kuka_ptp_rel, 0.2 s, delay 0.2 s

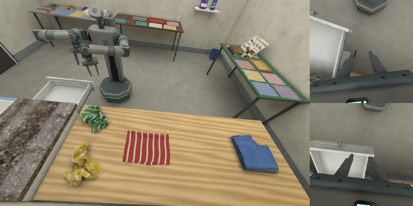R joints 105 31 -83 120 -85 96 90, 530 -96 992, 22 0 -97, 1 100 0, 57. L joints 100 21 -82 81 97 -103 -91, 666 94 990, 0 0 -100, -48 88 0, 53. Torso joints 585. Base. Camera 1567 673 1752, -63 4 -77, -6 99 11

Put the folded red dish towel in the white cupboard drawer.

R: PTP_REL {A1 -0.39, A2 -4.58, A3 -0.11, A4 -2.01, A5 2.31, A6 -0.54, A7 3.00}
L: PTP_REL {A1 -0.53, A2 -1.40, A3 0.06, A4 -0.88, A5 -1.00, A6 0.39, A7 -6.72}
